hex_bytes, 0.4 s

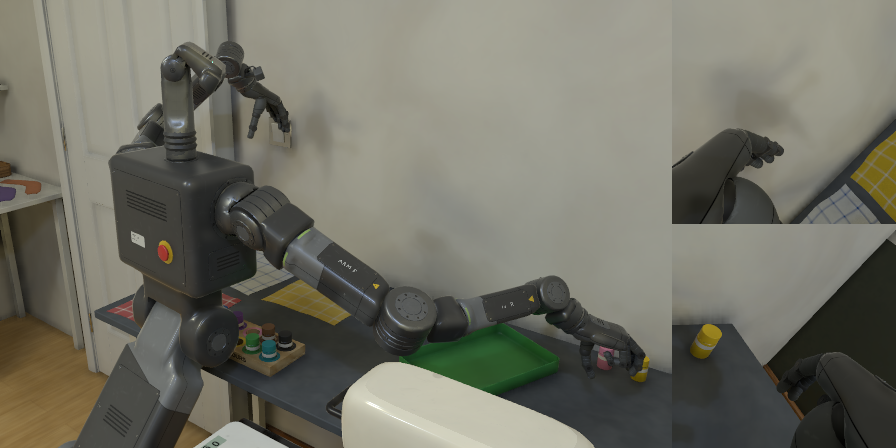R 550 735 1140, 24 97 -3, 96 -24 -13, 60, tips 15 9 124, 24 84 125, 6 84 125, -10 41 66, -22 39 60. L -181 386 1762, 0 100 0, -75 0 -67, 96, tips 15 12 123, 21 -106 124, 4 -106 125, -13 -107 122, -28 -104 102. Base. Camera 831, 0 35 94, 100 0 0

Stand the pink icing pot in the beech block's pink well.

7F97F97F98008008005FE8008008008008008008008008008008008008008008007FD8157FA80080080000080080080080080080080080080080080080080080080081B7F381A
